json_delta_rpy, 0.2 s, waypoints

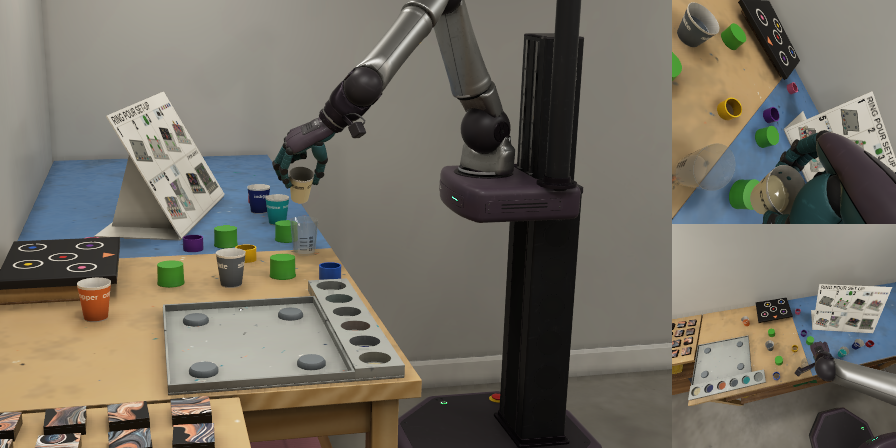R 532 216 983, 1 -38 -93, 100 1 0, 41, tips 15 18 124, 23 74 125, 6 74 125, -10 42 57, -22 41 52. Base. Camera 816 2135 1399, -18 -95 -25, -98 18 1

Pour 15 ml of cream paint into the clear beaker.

{"arm": {"position": {"x": 0.0, "y": 0.0, "z": 0.1}, "grip": 0.27, "thumb": {"thumb_x": -0.1, "thumb_y": 5.9, "thumb_z": -0.8}, "index": {"index_x": 0.3, "index_y": -2.7, "index_z": -0.9}, "middle": {"middle_x": 0.0, "middle_y": -3.0, "middle_z": -0.8}, "ring": {"ring_x": -0.2, "ring_y": 0.2, "ring_z": -0.3}, "little": {"little_x": 0.6, "little_y": -0.5, "little_z": 0.3}}}
